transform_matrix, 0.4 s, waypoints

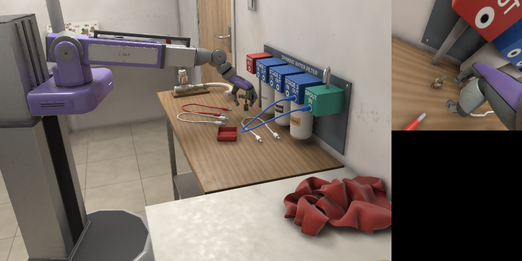R 709 181 851, -1 -3 -100, 99 -14 0, 42, tips 15 19 122, 24 76 123, 6 76 123, -9 31 79, -18 32 71. Base. Camera 637 -1328 1415, -9 91 -41, 100 7 -6
matrix: 0.135 0.991 -0.005 0.709 0.990 -0.135 -0.029 0.181 -0.030 -0.001 -1.000 0.851; gripper: 0.042; thumb: 0.015 0.019 0.122; index: 0.024 0.076 0.123; middle: 0.006 0.076 0.123; ring: -0.009 0.031 0.079; little: -0.018 0.032 0.071
base: 0.000 0.000 0.000

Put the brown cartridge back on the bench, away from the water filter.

matrix: 0.136 0.991 -0.005 0.713 0.990 -0.136 -0.030 0.192 -0.030 -0.001 -1.000 0.843; gripper: 0.040; thumb: 0.015 0.022 0.121; middle: 0.006 0.075 0.123; ring: -0.009 0.031 0.078; little: -0.018 0.033 0.070
